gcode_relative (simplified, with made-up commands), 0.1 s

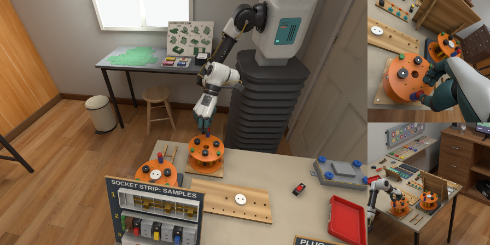R 393 -353 155, 0 0 -100, 88 -47 0, 23, tips 15 27 125, 24 66 125, 6 64 125, -10 42 60, -22 40 55. Base. Camera 978 -398 685, -76 -6 -65, -5 100 -4

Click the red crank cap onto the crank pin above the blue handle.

G91 G1 X1.4 Y0.2 Z-2.4 A0.0 B0.0 C0.0 S24.6
M100 (ring) 0.1 -0.2 1.1
M100 (little) 0.3 -0.5 1.1
